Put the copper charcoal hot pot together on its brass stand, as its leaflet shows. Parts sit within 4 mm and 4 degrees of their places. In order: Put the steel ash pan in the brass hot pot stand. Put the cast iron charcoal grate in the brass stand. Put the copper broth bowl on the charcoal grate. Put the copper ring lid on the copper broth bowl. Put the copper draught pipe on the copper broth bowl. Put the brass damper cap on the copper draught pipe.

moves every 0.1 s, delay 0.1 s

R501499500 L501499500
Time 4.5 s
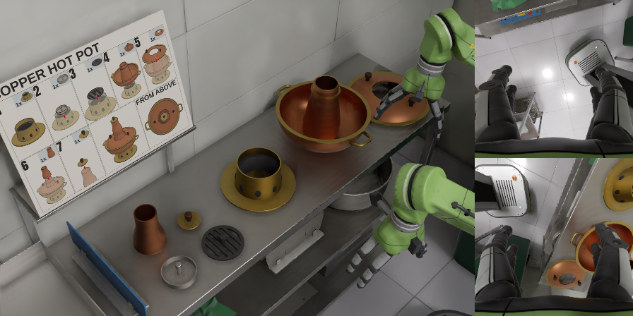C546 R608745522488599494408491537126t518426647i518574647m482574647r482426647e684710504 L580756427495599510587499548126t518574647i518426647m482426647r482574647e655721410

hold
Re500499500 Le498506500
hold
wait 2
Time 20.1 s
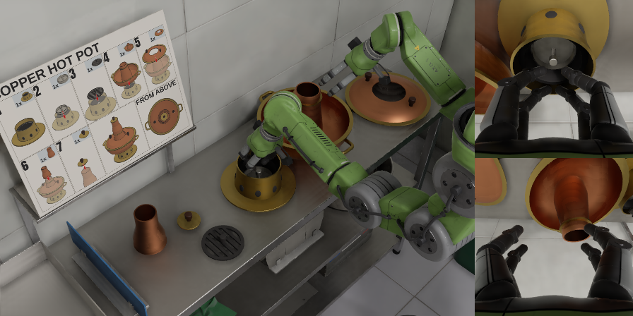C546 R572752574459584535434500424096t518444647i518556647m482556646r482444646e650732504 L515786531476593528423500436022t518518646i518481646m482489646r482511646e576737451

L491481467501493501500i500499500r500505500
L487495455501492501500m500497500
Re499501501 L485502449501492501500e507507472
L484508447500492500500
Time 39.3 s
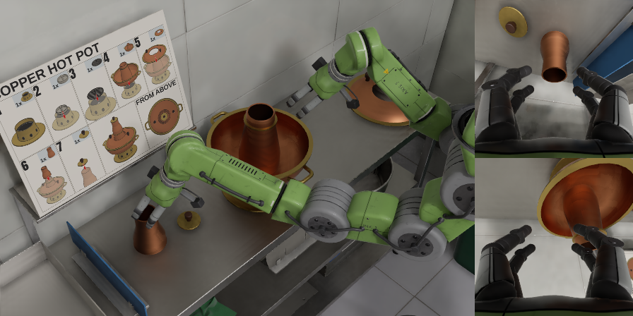C546 R548741536460586533435498424063t518458647i518537646m482537646r482460647e632733499 L455773476462590519456500410070t519543646i518457647m482457646r482542646e550727435

R546520529499502498500t500509500i500489500m500489500r500512500
R545521529498502498500t500512500i500495500m500495500r500506500
R545522530t500512500i500496500m500496500r500506499
R546522530499502498500t500502499i500495499m500495499r500506498
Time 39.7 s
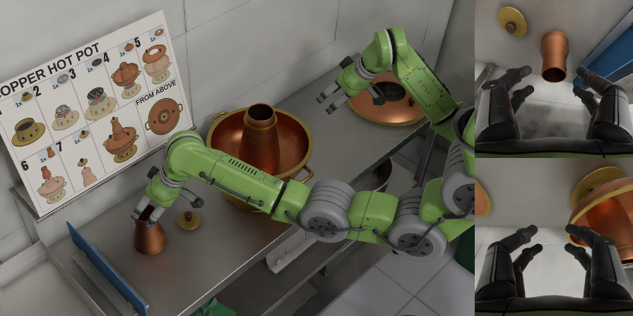C546 R567750548462587532433498426041t518469647i518526646m482526646r482472647e645739500 L454773476462590519456500410070t519543646i518457647m482457646r482542646e550727435

R546521529499502497500t500510497i500480494m500480494r500521494
R545521529t500503500i500499500m500499500r500501500
R544521529499501498500t500511498i500490497m500490497r500510497
R545521529499502498500t500499502i500510503m500509503r500491503
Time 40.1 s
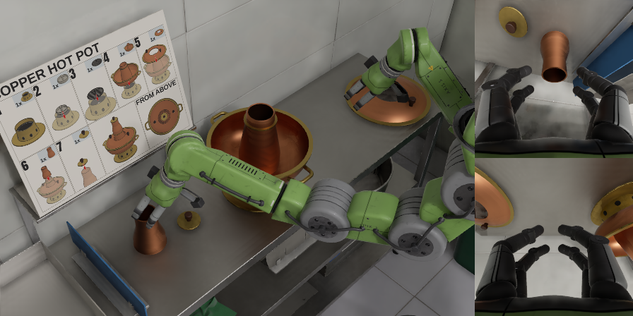C546 R586759561465588531432499427023t518477645i518516644m482517644r482483644e656744498 L455773476462590519456500410070t519543646i518457647m482457646r482542646e550727435

R545521529499502498500
R544522528499502498500
R545522529m500504501
R545521529499502498500i500501500r500499500
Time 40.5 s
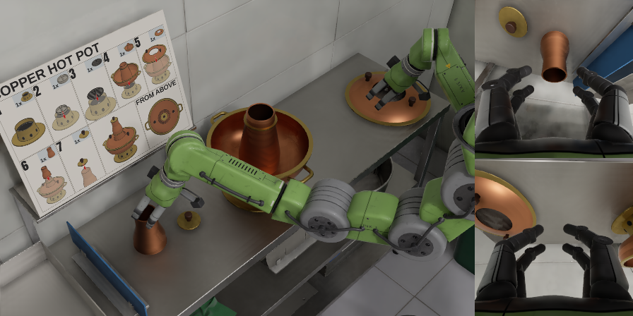C546 R604769573467590529431498428031t518477647i518523646m482523646r482477647e661746496 L455773476462590519456500410070t519543646i518457647m482457646r482542646e550726435

R544521529
R544522529499502498500
R544522528
R544521529500501497500
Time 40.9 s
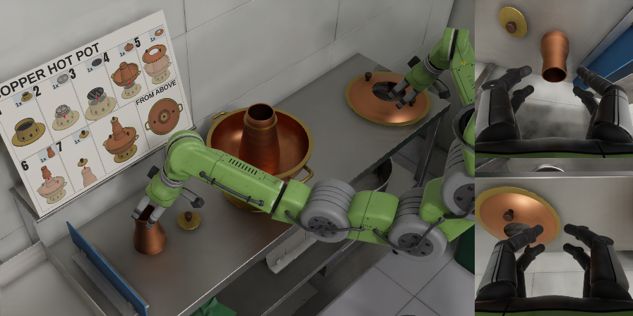C546 R623778585469591528429498429031t518476647i518524646m482524647r482476647e663748498 L455773476462590519456500410070t519543646i518457647m482457646r482542646e550726435

R544522529500502497500
R539522526499502498500
R529521522499502498500
R518516515
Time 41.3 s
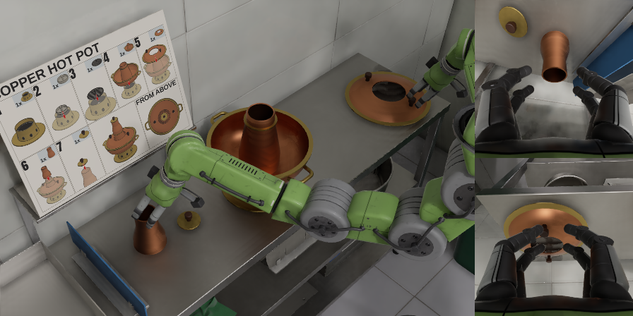C546 R640788597472592527428499431031t518476647i518524646m482524647r482476647e664749504 L455773476462590519456500410070t519543646i518457647m482457646r482542646e550726435

R508508507500501498500
hold
R500499499
hold
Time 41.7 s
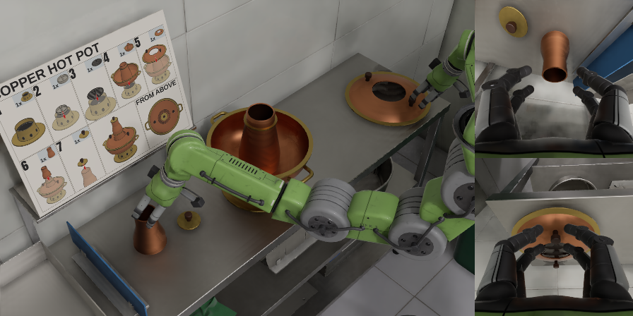C546 R643791600474593527427500431031t518476647i518524646m482524647r482476647e664749508 L455773476462590519456500410070t519543646i518457647m482457646r482542646e550726435

hold
hold
R500500499
R499500499
hold
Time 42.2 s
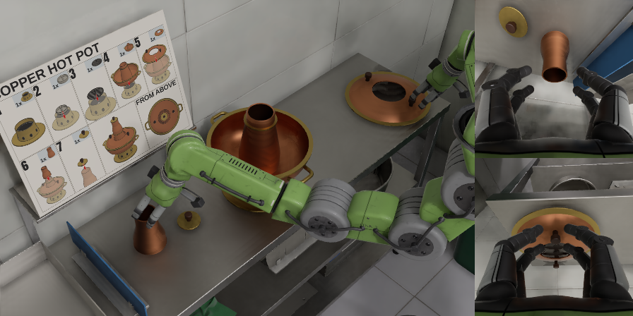C546 R643791600474593527427500431031t518476647i518524646m482524647r482476647e664749507 L455773476462590519456500410070t519543646i518457647m482457646r482542646e550727435

hold
R501499499
R501500499
R499506501
R496514502
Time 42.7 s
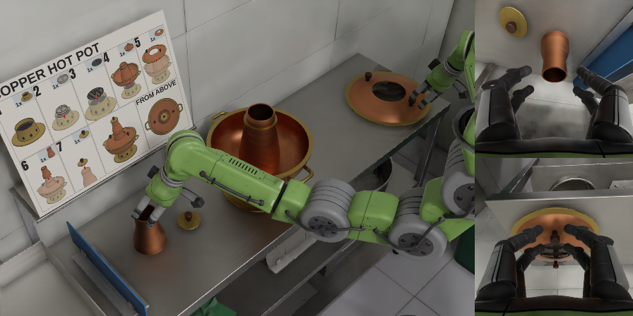C546 R643791600474593527427500431031t518476647i518524646m482524647r482476647e664749507 L455773476462590519456500410070t519543646i518457647m482457646r482542646e550726435

R495518503
R495518504t500503500i500499500m500498500r500501500
R496514504t500506500i500495500m500495500r500505500
R497511502m500495500
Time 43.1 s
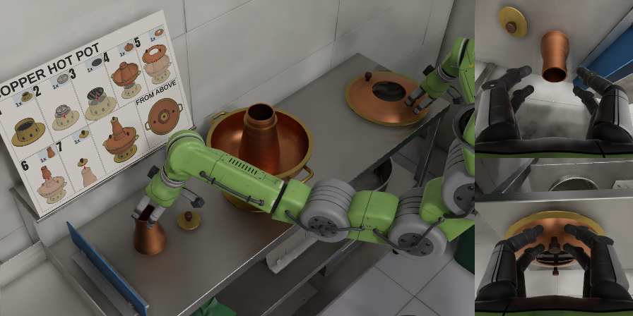C546 R641799602474593527427500431029t518478647i518523646m482523647r482476647e663751508 L455773476462590519456500410070t519543646i518457647m482457646r482542646e550726435

R499505502t500506500i500495500m500495500r500505500
Rt500506500i500495500m500495500r500505500
Rt500506500m500495500r500505500
Rt500506500i500495500m500495500r500505500
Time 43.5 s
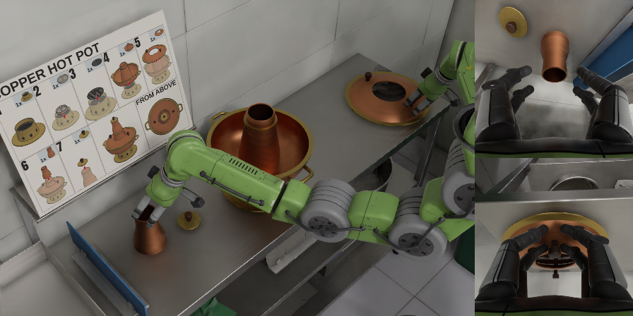C546 R640801602474593527427500431016t518485647i518517646m482517647r482483647e663751509 L455773476462590519456500410070t519543646i518457647m482457646r482542646e550726435

Rt500506500i500495500m500499500r500505500
R500501499t500506499i500495500r500501500
Rt500506499i500495500
Ri500495500
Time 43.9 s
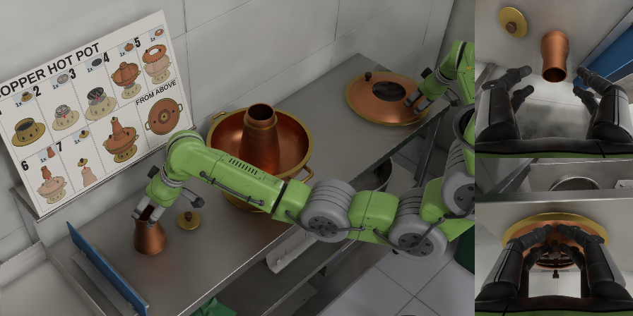C546 R640801602474593527427500432004t518492647i518512646m482516647r482485647e663751509 L455773476462590519456500410070t519543646i518457647m482457646r482542646e550726435

Rt500503500i500495500
Ri500495500
Ri500495500
Rt500509495i500486493m500485494r500516494
Rt500521487i500470481m500468483r500532482
Rt500530479i500459467m500457470r500544469
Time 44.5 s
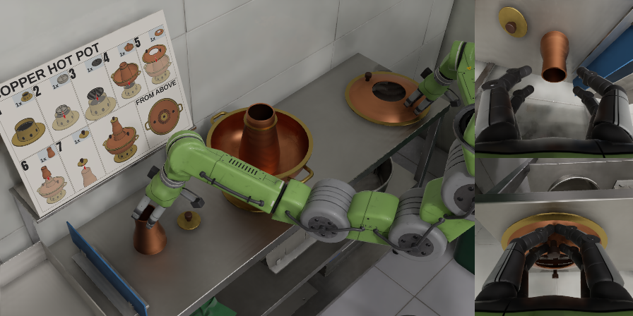C546 R640801602474593527427500431000t518495646i518508647m482514646r482485647e663751509 L455773476462590519456500410070t519543646i518457647m482457646r482542646e550726435

Rt500529479r500542470
Rt500528480i500460469
hold
Rt500524484i500465475m500464477r500536477
R500498500t500520488i500470481m500470483r500530483
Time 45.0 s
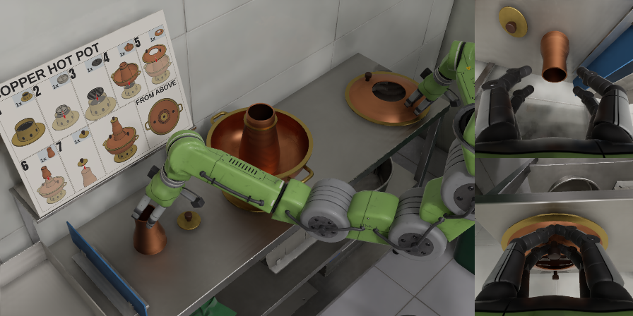C546 R640801602475593527427500431000t518497645i518506645m482511645r482489645e663751509 L455773476462590519456500410070t519543646i518457647m482457646r482542646e550726435

R499492499
R497483497t500521487i500468479m500468481r500532481
R489474491t500524484i500465475m500464477r500536477
R480468483t500527481i500461471m500461472r500540472
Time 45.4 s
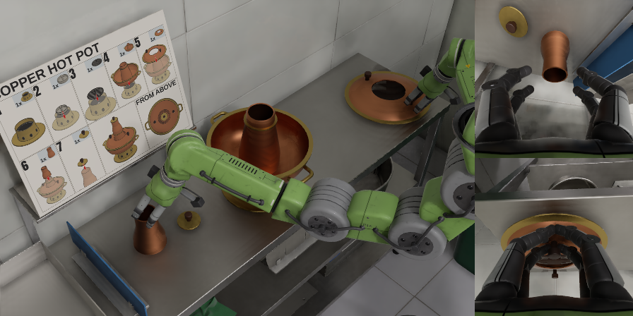C546 R639798601475593526427500432000t518497645i518506645m482512646r482488646e663751509 L455773476462590519456500410070t519543646i518457647m482457646r482542646e550727435

R472465476t500528480i500460469m500459470r500541470
R467463473 L501499498500500500500
R465464472
R464465472
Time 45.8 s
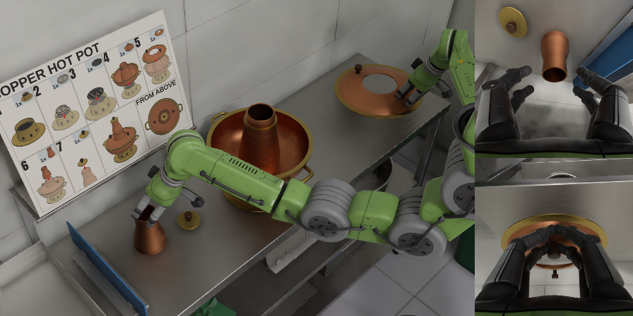C546 R627784592476593526427500432000t518497645i518506645m482511646r482488646e662749504 L455773476462590519456500410070t519543646i518457647m482457646r482542646e550727435

R465465473m500460471
R465465473
R465465472
R465465472
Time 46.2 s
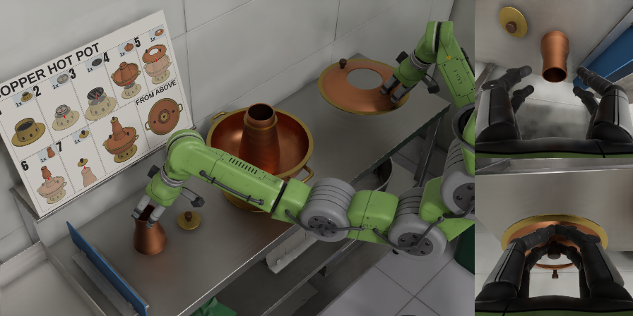C546 R612771580476593526427500432000t518497645i518506645m482511646r482488646e660746502 L455773476462590519456500410070t519543646i518457647m482457646r482542646e550726435

R465465472
R465465471
R465465471
R465466472501499502500
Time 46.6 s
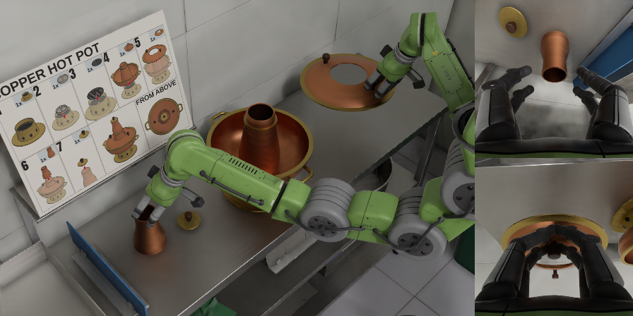C546 R597758569476593526427500432000t518497645i518506645m482511646r482488646e655742503 L455773476462590519456500410070t519543646i518457647m482457646r482542646e550726435

R465466472 L501499499
R465465472
R465465472
R465467472 L501499499
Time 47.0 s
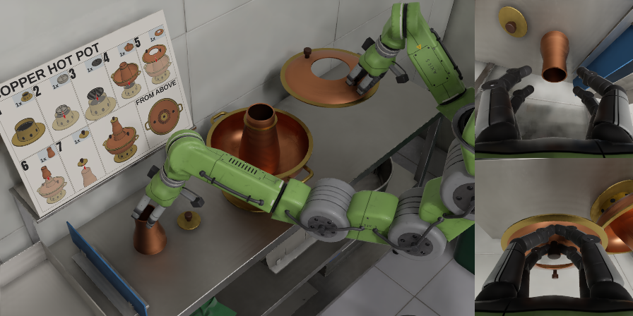C546 R582745557476593526427500431000t518497645i518506645m482511646r482489646e648734504 L454773476462590519456500410070t519543646i518457647m482457646r482542646e550726435

R465469470e478479498 Le499500501
R464472468
R464476465
R464482463
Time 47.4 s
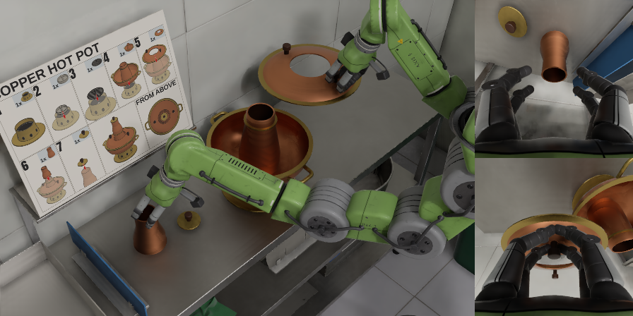C546 R566733545476593526427500431000t518497645i518506645m482511646r482489646e638724504 L454773476462590519456500410070t519543646i518457647m482457646r482542646e550727435

R465489461
R466496460
R468504459e481501486 Le498500501
R469510459e483504485
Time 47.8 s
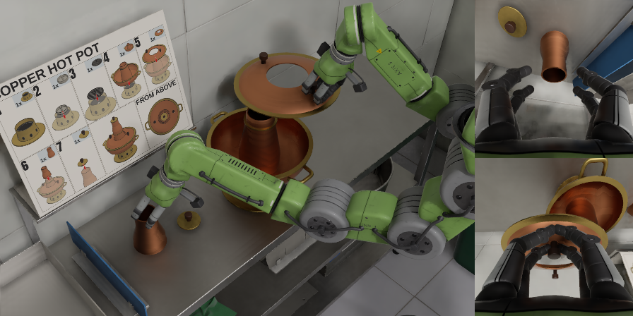C546 R550731528476593526427501431000t518498645i518506645m482511646r482489646e627719500 L454773476462590519456500410070t519543646i518457647m482457646r482542646e550727435

R472516461e485508485
R475519465 Le499497501
R482519474
R490516483501499503500
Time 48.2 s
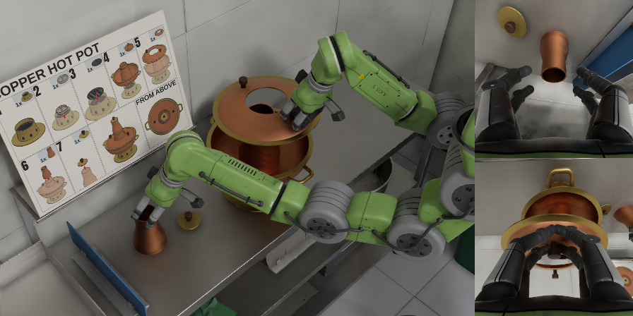C546 R538738513476594526427501431000t518498645i518506645m482511646r482489646e620720494 L454773476462590519456500410070t519543646i518457647m482457646r482542646e550727435

R497510493
R501503498
hold
R502498500502500502500
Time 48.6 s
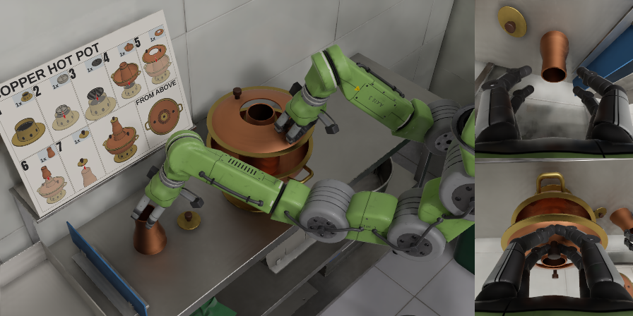C546 R536743510475593526428500431000t518498645i518506645m482511646r482489646e618723492 L454773476462590519456500410070t519543646i518457647m482457646r482542646e550727435

hold
R502498500502500502500
R502504501502500503500
R502513502
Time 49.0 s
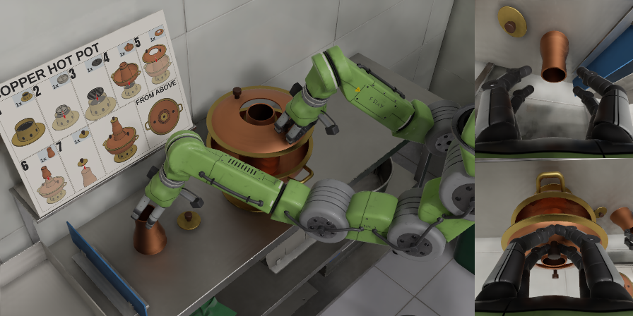C546 R536743510474593527428500431000t518498645i518506645m482511646r482489646e618724492 L454773476462590519456500410070t519543646i518457647m482457646r482542646e550727435

R503520502502499502500
R502522501
R502523500502500502500
R502522500
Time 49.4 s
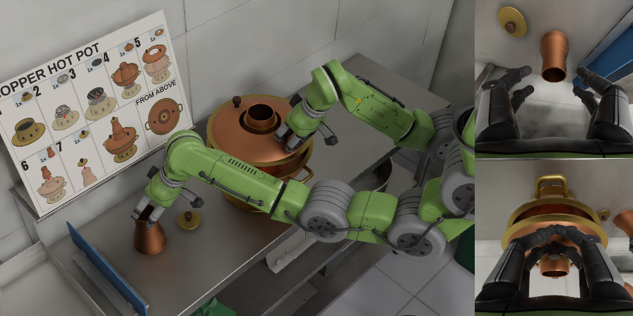C546 R535752510473592527428500430000t518498645i518506645m482511646r482489646e621730492 L454773476462590519456500410070t519543646i518457647m482457646r482542646e550727435

R502519500
R502513500
R502508500
R502504500
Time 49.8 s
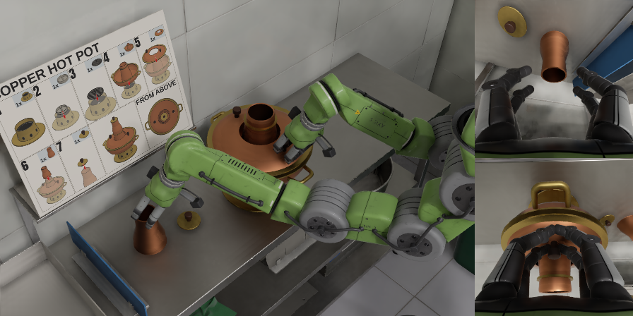C546 R535761510473592528428500431000t518498645i518506645m482511646r482489646e623735492 L454773476462590519456500410070t519543646i518457647m482457646r482542646e550727435

R502501500
R502499500
hold
hold
R502497500502500502500
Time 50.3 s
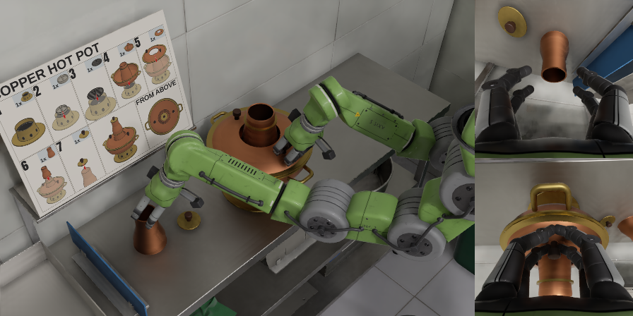C546 R535762510473592528428500431000t518498645i518506645m482511646r482489646e623736492 L454773476462590519456500410070t519543646i518457647m482457646r482542646e550727435

hold
R502499500500500500500t500526482i500462472m500462473r500539473
R502498500t500511492i500478486m500476486r500524486
Rt500489500i500504499m500500498r500500498
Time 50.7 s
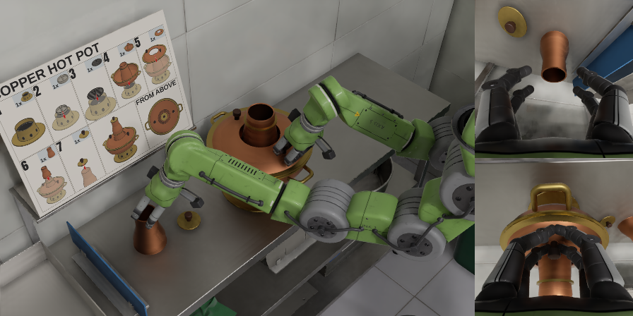C546 R535762510474593527428500431000t518497645i518506645m482511646r482489646e623736492 L454773476462590519456500410070t519543646i518457647m482457646r482542646e550727435

Rt500479502i500518502m500513501r500487501
Rm500514501r500486501
Rt500487502m500514501r500486501
Rt500496500i500506500m500506500r500495500
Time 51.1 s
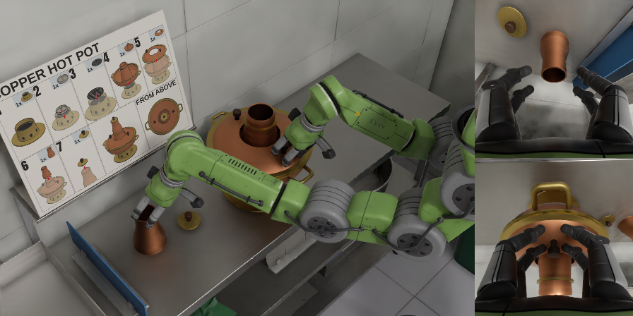C546 R535761510473592528428500431027t518478647i518521647m482523646r482477646e623736492 L454773476462590519456500410070t519543646i518457647m482457646r482542646e550727435

Rt500499500m500501500r500500501
Rm500498500r500502500
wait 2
R503499500
hold
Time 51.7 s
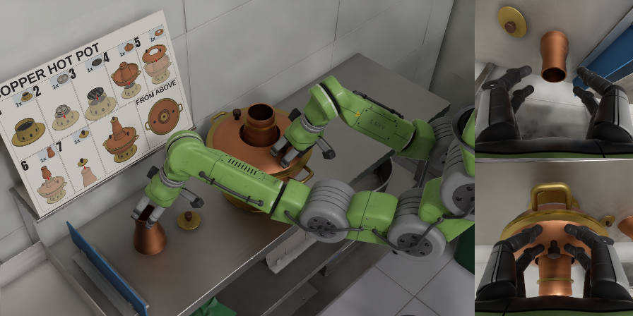C546 R536762510473592528428500431033t518476647i518524646m482525646r482475646e623736492 L454773476462590519456500410070t519543646i518457647m482457646r482542646e550727435

hold
hold
R505489497 L497510502
R509479495 L493521504499499500500t500497500i500503500m500503500r500497500
